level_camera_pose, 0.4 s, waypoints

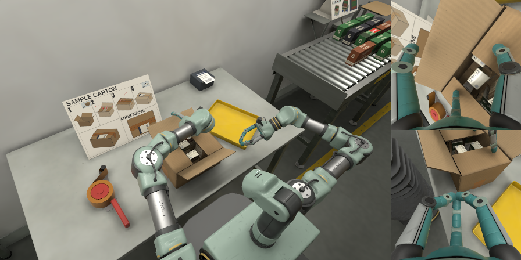R 270 858 710, -79 57 -22, 4 40 91, 0, tips 0 -8 146, 7 3 147, -6 6 147. L -18 850 766, -36 79 50, 93 31 19, 142, tips 0 81 147, 71 -41 147, -71 -40 146. Base. Camera 1015, 4 74 67, 100 -6 0
R568714427421557478504540591000t500500500i500500500m500500500 L496712442464579550593531519142t500500500i500500500m500500500 B500500500

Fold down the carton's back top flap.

R555719410421557478504541591000t500503497i492496495m507497495 L495713441464579550593531519142t500502499m496499500
